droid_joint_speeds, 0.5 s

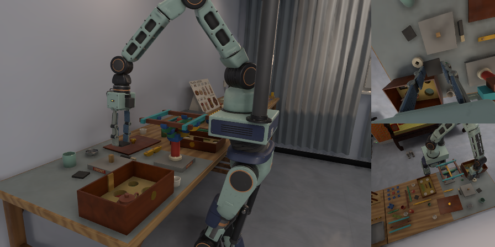R joints -55 35 -22 108 26 39 17, 404 309 954, 0 7 -100, -1 -100 -7, 49. Torso joints 429. Base. Camera -245 1054 1273, 43 -87 -25, -89 -45 3

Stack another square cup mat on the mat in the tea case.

[-0.38, 0.18, 0.06, -0.28, -0.01, 0.05, 0.49, 0.72, 0.001, 0.000, 0.000, 0.000]
